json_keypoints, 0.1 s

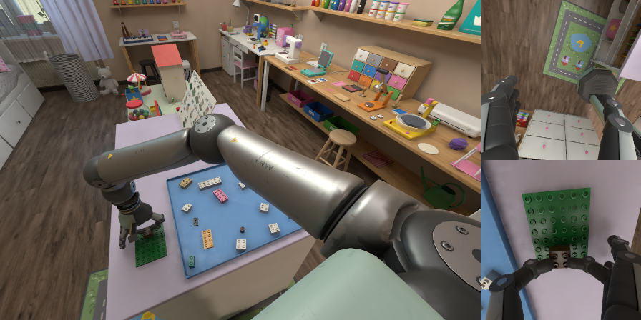R 566 61 33, 0 0 -100, 16 99 0, 17, tips 0 -19 129, 23 79 145, 0 16 131, -23 78 145. L 421 557 331, 0 0 -100, 0 -100 0, 126, tips 0 76 145, 23 -74 147, 0 -74 147, -23 -74 147. Base. Head -32 43. Camera 125 -40 676, 62 -38 -69, -52 -85 0
{"right": {"points": [565.7, 61.2, 152.5, 562.9, 43.2, 32.5, 568.9, 79.8, 32.6], "thumb": [0.0, -19.0, 129.2], "index": [23.0, 78.5, 145.0], "middle": [0.0, 15.8, 130.5], "ring": [-23.0, 78.4, 145.3]}, "left": {"points": [421.6, 557.5, 450.9, 421.3, 484.2, 331.0, 421.3, 630.3, 330.7], "thumb": [0.0, 75.7, 144.9], "index": [23.0, -74.1, 146.5], "middle": [0.0, -74.1, 146.5], "ring": [-23.0, -74.1, 146.5]}, "base": [0.0, 0.0, 0.000], "head": [-0.550, 0.759]}

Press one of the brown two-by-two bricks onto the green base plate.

{"right": {"points": [567.0, 62.2, 150.6, 565.3, 51.4, 30.5, 569.0, 73.6, 30.6], "thumb": [0.0, -12.2, 126.0], "index": [23.0, 78.2, 145.2], "middle": [0.0, 5.6, 125.4], "ring": [-23.0, 78.3, 145.3]}, "left": {"points": [421.6, 557.3, 450.9, 421.4, 484.2, 330.9, 421.4, 630.3, 330.8]}}
